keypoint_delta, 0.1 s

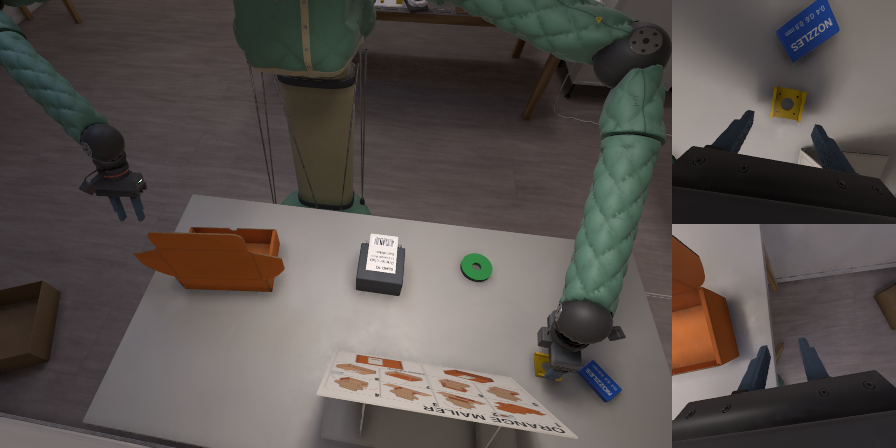R -569 813 597, -2 94 -34, -100 0 5, 40. L 462 890 243, 13 99 -4, -26 0 -96, 80. Base. Camera 959, -2 82 57, 100 3 0

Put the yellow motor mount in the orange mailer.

R500499500500501500500501500 L514502492506501501495501504 B500500500
